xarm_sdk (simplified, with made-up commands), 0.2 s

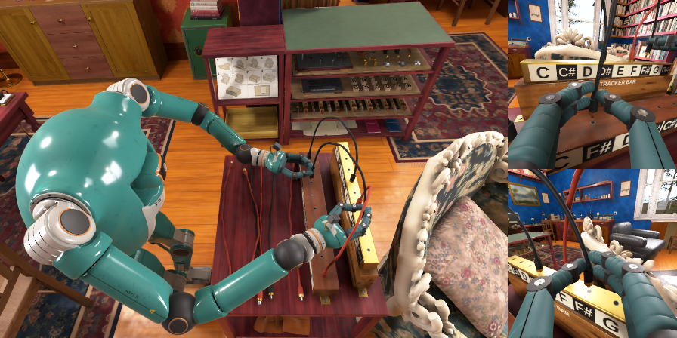R 737 -106 200, 86 51 -1, 51 -86 1, 3, tips 0 -16 146, 12 3 146, -12 6 147. L 623 118 115, 94 -35 0, -35 -94 2, 3, tips 0 13 146, 12 -5 147, -12 -10 147. Base. Camera 500 -535 888, -6 65 -76, 100 2 -6
right.set_servo_cartesian([737.4, -106.3, 199.7, 138.5, -88.9, 71.9])
right.set_gripper_position(20)
right.move_thumb(0.0, -15.6, 145.5)
right.move_index(11.5, 2.6, 146.3)
right.move_middle(-11.5, 6.4, 147.1)
left.set_servo_cartesian([622.6, 118.0, 115.1, 82.2, -88.8, 77.6])
left.set_gripper_position(22)
left.move_thumb(0.0, 13.0, 145.7)
left.move_index(11.5, -4.8, 147.0)
left.move_middle(-11.5, -9.9, 146.5)
base.move(0.0, 0.0, 0.0)

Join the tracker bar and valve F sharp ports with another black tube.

right.set_servo_cartesian([739.3, -106.0, 198.3, 141.5, -89.0, 68.5])
right.set_gripper_position(0)
right.move_thumb(0.0, 1.9, 137.5)
right.move_index(11.5, -9.9, 139.8)
right.move_middle(-11.5, -9.1, 139.6)
left.set_servo_cartesian([624.9, 116.7, 113.7, 82.4, -88.9, 77.4])
left.set_gripper_position(0)
left.move_thumb(0.0, 2.0, 141.4)
left.move_index(11.5, 4.3, 142.4)
left.move_middle(-11.5, -1.7, 142.8)
